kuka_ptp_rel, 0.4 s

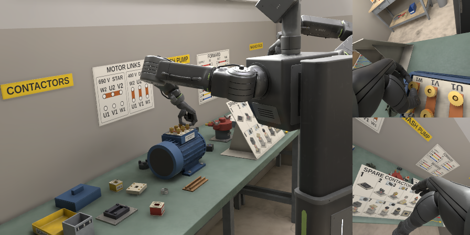R joints 170 73 -134 134 -83 81 -124, 384 -265 432, 0 0 -100, 100 0 0, 81, tips 13 -10 103, 18 89 104, 3 90 105, -11 90 102, -24 88 86. L joints 104 38 -120 87 131 -60 -75, 513 148 189, 5 16 -99, 29 94 17, 5, tips 15 -27 90, 15 -52 92, 6 -37 57, -8 -34 52, -17 -34 46. Torso joints 768. Base. Camera -792 933 599, 85 -48 -23, -50 -86 -7

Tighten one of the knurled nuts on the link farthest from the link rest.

L: PTP_REL {A1 -2.08, A2 -3.20, A3 2.28, A4 -4.78, A5 0.48, A6 -8.93, A7 -14.76}
L: GRIP(0.0)
L: SET_middle({middle_x 0.0, middle_y 0.0, middle_z -1.6})
L: SET_ring({ring_x 0.1, ring_y 0.0, ring_z -2.0})
L: SET_little({little_x -0.6, little_y 0.5, little_z -2.8})
